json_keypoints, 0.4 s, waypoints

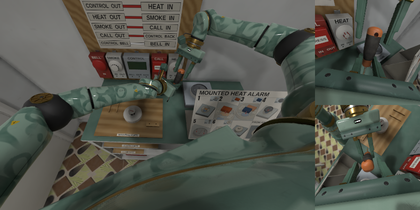R 452 -302 1121, -17 42 -89, 93 37 -1, 54. L 441 -273 1065, 31 -81 -50, -93 -36 0, 27. Base. Camera 91 -27 1513, 50 -21 -84, -38 -92 0
{"right": {"points": [473.0, -351.6, 1228.6, 417.8, -315.2, 1121.8, 486.4, -288.2, 1121.1]}, "left": {"points": [403.1, -176.4, 1125.5, 418.9, -281.8, 1065.5, 462.6, -264.8, 1065.4]}, "base": [0.0, 0.0, 0.000]}

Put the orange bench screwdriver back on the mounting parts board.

{"right": {"points": [477.1, -361.3, 1262.7, 424.1, -329.9, 1153.3, 492.6, -302.9, 1152.6]}, "left": {"points": [389.5, -171.0, 1124.9, 422.3, -267.3, 1058.6, 454.5, -249.1, 1058.4]}}
